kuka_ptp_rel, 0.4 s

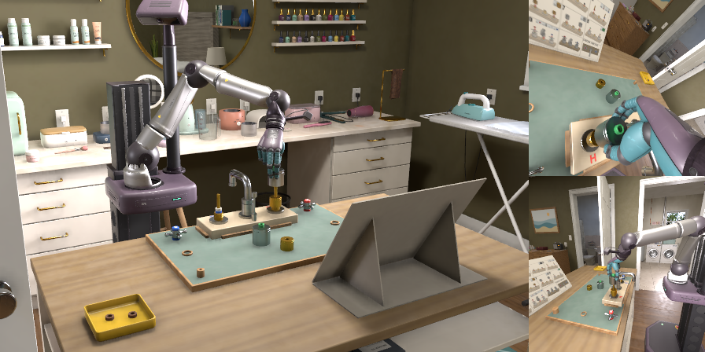R joints -83 36 -56 80 -7 68 78, 487 307 179, 0 0 -100, 77 -64 0, 45, tips 15 16 124, 24 76 125, 6 75 125, -10 43 56, -22 42 51. Torso joints 573. Base. Camera 2002 -533 674, -85 45 -28, 47 89 1

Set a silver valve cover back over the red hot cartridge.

PTP_REL {A1 0.17, A2 2.06, A3 1.06, A4 2.94, A5 0.73, A6 -4.06, A7 1.76}
GRIP(30.4)
